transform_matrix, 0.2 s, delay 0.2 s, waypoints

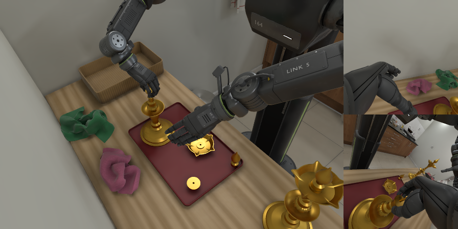R 527 -178 1089, 1 0 -100, -49 87 0, 26, tips 13 20 105, 18 58 106, 3 59 105, -10 60 102, -24 59 92. L 571 80 1179, 6 -64 -77, -100 -9 0, 81, tips 13 10 103, 18 -89 104, 3 -89 105, -11 -90 102, -24 -88 86. Base. Camera 815 431 1696, -34 -57 -75, -80 59 -8
right matrix: -0.871 -0.491 0.007 0.527 -0.491 0.871 0.002 -0.178 -0.007 -0.002 -1.000 1.089; gripper: 0.026; thumb: 0.013 0.020 0.105; index: 0.018 0.058 0.106; middle: 0.003 0.059 0.105; ring: -0.010 0.060 0.102; little: -0.024 0.059 0.092
left matrix: 0.069 -0.996 0.057 0.571 -0.766 -0.090 -0.637 0.080 0.640 0.000 -0.769 1.179; gripper: 0.081; thumb: 0.013 0.010 0.103; index: 0.018 -0.089 0.104; middle: 0.003 -0.089 0.105; ring: -0.011 -0.090 0.102; little: -0.024 -0.088 0.086
base: 0.000 0.000 0.000

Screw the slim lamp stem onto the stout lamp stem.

right matrix: -0.999 0.046 0.004 0.527 0.046 0.999 -0.005 -0.177 -0.004 -0.005 -1.000 1.088; gripper: 0.007; thumb: 0.014 0.030 0.103; index: 0.017 0.053 0.105; middle: 0.003 0.056 0.105; ring: -0.010 0.051 0.102; little: -0.024 0.054 0.091
left matrix: 0.072 -0.996 0.060 0.572 -0.763 -0.094 -0.640 0.080 0.643 0.000 -0.766 1.178
